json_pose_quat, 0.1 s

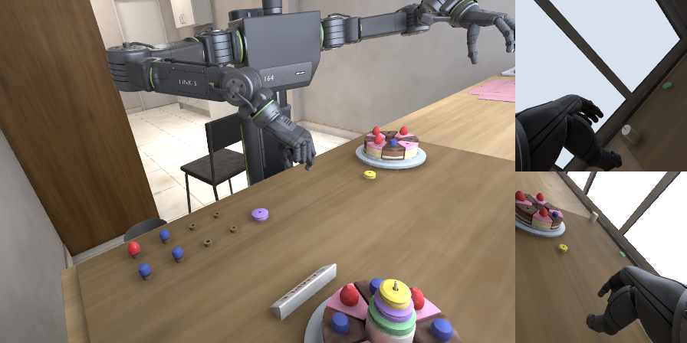R 515 -174 106, -5 6 -100, 73 68 0, 19, tips 12 17 104, 13 61 105, 5 37 62, -8 34 55, -18 33 50. L 543 330 271, 37 2 -93, -93 -5 -37, 60, tips 13 -3 105, 17 -76 105, 4 -75 105, -10 -76 102, -23 -77 91. Base. Camera 1001 -426 369, -85 28 -44, 36 93 -11
{"right": {"position": [0.515, -0.174, 0.106], "rotation": [0.034, -0.398, -0.916, -0.017], "gripper": 0.019, "thumb": [0.012, 0.017, 0.104], "index": [0.013, 0.061, 0.105], "middle": [0.005, 0.037, 0.062], "ring": [-0.008, 0.034, 0.055], "little": [-0.018, 0.033, 0.050]}, "left": {"position": [0.543, 0.330, 0.271], "rotation": [0.137, -0.712, 0.676, -0.131], "gripper": 0.060, "thumb": [0.013, -0.003, 0.105], "index": [0.017, -0.076, 0.105], "middle": [0.004, -0.075, 0.105], "ring": [-0.010, -0.076, 0.102], "little": [-0.023, -0.077, 0.091]}, "base": [0.000, 0.000, 0.000]}

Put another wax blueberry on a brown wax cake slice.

{"right": {"position": [0.530, -0.242, 0.102], "rotation": [0.030, -0.422, -0.906, -0.015], "thumb": [0.013, 0.017, 0.104], "middle": [0.005, 0.036, 0.062], "little": [-0.018, 0.033, 0.049]}}
